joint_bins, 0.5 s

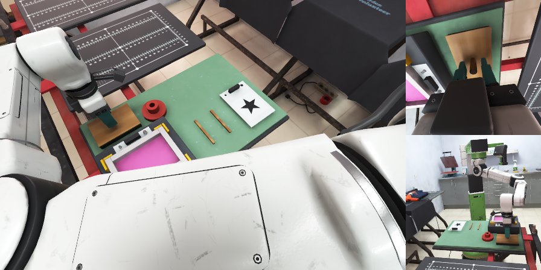R joints -46 76 94 74 -77 -83 -100, 875 53 73, 0 1 -100, 94 -34 0, 36. Torso joints 438. Base. Head -56 63. Camera 477 143 538, 25 -38 -89, -83 -55 0

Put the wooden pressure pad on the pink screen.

129 130 131 127 125 131 128 1 128 128 128 128 128 128
